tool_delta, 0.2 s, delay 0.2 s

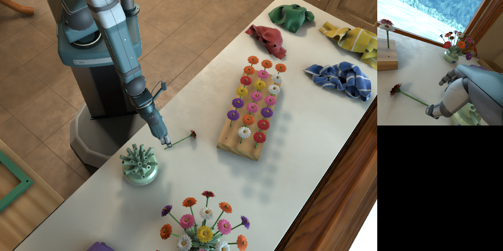R -51 1081 577, 26 96 8, 31 0 -95, 40, tips 15 9 124, 15 84 125, 6 43 74. Base. Camera 1177, 2 87 50, 100 -3 0

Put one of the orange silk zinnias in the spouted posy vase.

R548485521490510490500t500500500i500500500m500500500
